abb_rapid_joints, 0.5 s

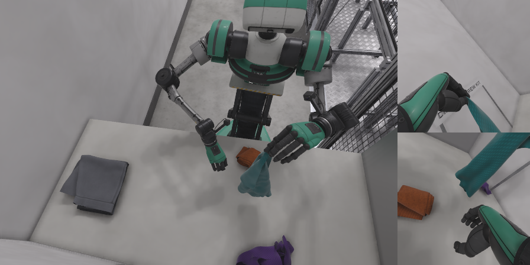R joints 62 47 -69 106 65 -61 10, 479 -89 946, -6 -6 -100, 69 72 -8, 49, tips 15 15 124, 21 79 125, 4 79 125, -12 79 122, -27 81 109. L joints 63 16 -7 97 63 -64 -12, 587 85 1382, 56 -60 -58, -40 41 -82, 0, tips 15 -45 124, 22 -51 126, 4 -46 123, -13 -47 122, -28 -49 109. Torso joints 324. Base. Camera 877 14 1950, -45 -21 -87, -29 95 -8
T_ROB_R: MoveAbsJ [62.1,47.3,-69.3,106.4,64.5,-61.0,10.1], vmax, fine, tool0;
T_ROB_R: g_MoveTo 48.6;
T_ROB_R: Set_thumb [15.0,15.2,124.3];
T_ROB_R: Set_index [20.6,78.6,125.1];
T_ROB_R: Set_middle [4.0,78.9,125.4];
T_ROB_R: Set_ring [-12.4,78.6,121.6];
T_ROB_R: Set_little [-27.4,80.9,109.2];
T_ROB_L: MoveAbsJ [62.5,15.9,-7.5,97.2,62.9,-64.3,-12.4], vmax, fine, tool0;
T_ROB_L: g_MoveTo 0.0;
T_ROB_L: Set_thumb [14.5,-44.6,123.9];
T_ROB_L: Set_index [21.6,-51.3,126.0];
T_ROB_L: Set_middle [4.2,-45.6,123.0];
T_ROB_L: Set_ring [-12.9,-47.3,121.8];
T_ROB_L: Set_little [-27.9,-49.2,109.0];
Set_torso [323.6];
Set_base [0.0,0.0,0.0];

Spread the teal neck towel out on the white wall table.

T_ROB_R: MoveAbsJ [62.1,47.2,-69.3,106.3,64.5,-61.0,10.1], vmax, fine, tool0;
T_ROB_R: g_MoveTo 48.3;
T_ROB_R: Set_thumb [14.8,14.7,124.4];
T_ROB_R: Set_index [20.6,78.8,125.2];
T_ROB_R: Set_middle [3.9,78.9,125.5];
T_ROB_R: Set_ring [-12.3,78.7,121.6];
T_ROB_R: Set_little [-27.1,80.4,109.1];
T_ROB_L: MoveAbsJ [62.5,15.9,-7.4,97.0,63.1,-64.3,-12.6], vmax, fine, tool0;
T_ROB_L: Set_thumb [20.7,-81.9,101.6];
T_ROB_L: Set_index [18.5,-27.0,114.1];
T_ROB_L: Set_middle [4.9,-40.0,119.8];
T_ROB_L: Set_ring [-12.9,-47.8,121.9];
T_ROB_L: Set_little [-27.8,-49.9,109.0];
Set_base [19.3,-134.4,2.7];
